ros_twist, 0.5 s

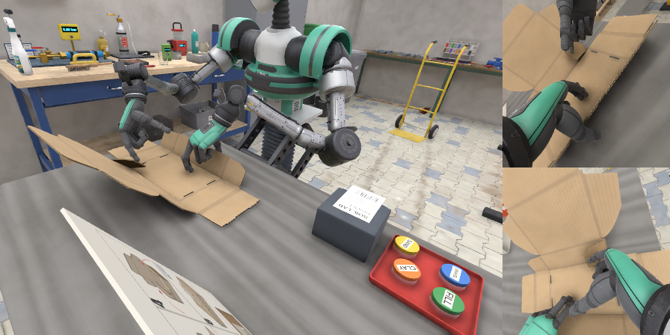R 578 19 84, -25 80 -54, 79 -16 -59, 70, tips 15 -12 123, 16 101 125, 6 44 74, -10 40 66, -21 39 59. L 459 104 22, -10 0 -100, -95 31 9, 75, tips 15 -2 124, 23 -92 125, 7 -92 125, -10 -40 66, -21 -39 59. Base. Camera 871 670 409, -64 -59 -49, -70 71 7

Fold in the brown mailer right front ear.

right_twist: {linear: {x: -0.055, y: -0.157, z: 0.047}, angular: {x: 0.03, y: 0.14, z: -0.21}}
right_gripper: {position: 0.070}
right_thumb: {thumb_x: 0.000, thumb_y: 0.000, thumb_z: 0.000}
right_index: {index_x: -0.001, index_y: 0.011, index_z: -0.003}
right_middle: {middle_x: 0.000, middle_y: 0.000, middle_z: 0.000}
right_ring: {ring_x: 0.000, ring_y: 0.000, ring_z: 0.000}
right_little: {little_x: 0.000, little_y: 0.000, little_z: 0.000}
left_twist: {linear: {x: 0.000, y: 0.000, z: 0.000}, angular: {x: 0.00, y: 0.00, z: 0.00}}
left_gripper: {position: 0.079}
left_thumb: {thumb_x: 0.000, thumb_y: 0.000, thumb_z: 0.000}
left_index: {index_x: 0.000, index_y: 0.000, index_z: 0.000}
left_middle: {middle_x: 0.000, middle_y: 0.000, middle_z: 0.000}
left_ring: {ring_x: 0.000, ring_y: 0.000, ring_z: 0.000}
left_little: {little_x: 0.000, little_y: 0.000, little_z: 0.000}
cmd_vel: {linear: {x: 0.000, y: 0.000}, angular: {z: 0.000}}
